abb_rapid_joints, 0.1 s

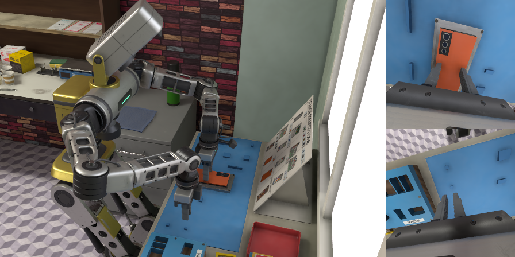R joints 102 59 -108 113 -88 80 -127, 405 -252 72, 0 0 -100, -1 100 0, 14. L joints 75 17 -83 96 76 -94 77, 412 12 37, 0 0 -100, -1 -100 0, 44. Torso joints 351. Base. Camera 658 -1200 994, -21 82 -53, 97 26 2
T_ROB_R: MoveAbsJ [101.7,58.9,-108.3,113.0,-87.7,79.9,-127.5], vmax, fine, tool0;
T_ROB_R: g_MoveTo 13.9;
T_ROB_L: MoveAbsJ [75.3,16.7,-83.0,95.8,76.1,-94.1,77.4], vmax, fine, tool0;
T_ROB_L: g_MoveTo 44.1;
Set_torso [350.9];
Set_base [0.0,0.0,0.0];

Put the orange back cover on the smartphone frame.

T_ROB_R: MoveAbsJ [101.7,58.9,-108.3,113.1,-87.7,79.9,-127.4], vmax, fine, tool0;
T_ROB_L: MoveAbsJ [76.1,18.5,-82.1,98.0,77.2,-95.3,77.6], vmax, fine, tool0;
T_ROB_L: g_MoveTo 80.1;
Set_base [-0.1,0.0,0.0];
